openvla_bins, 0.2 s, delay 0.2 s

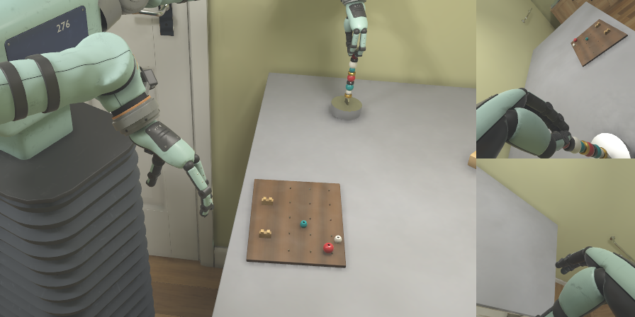R -84 49 884, -1 80 60, 84 33 -44, 81, tips 13 -10 103, 18 89 104, 3 90 105. L 280 -262 1525, -1 81 59, -27 -57 78, 1, tips 16 -32 103, 19 -42 103, 5 -49 105. Base. Camera 875, 0 -80 -60

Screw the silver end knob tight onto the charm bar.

128 128 128 128 128 128 255 128 128 128 128 128 128 128 128 128 128 127 127 128 128 128 76 127 131 128 127 127 128 128 127 128 128 128 128
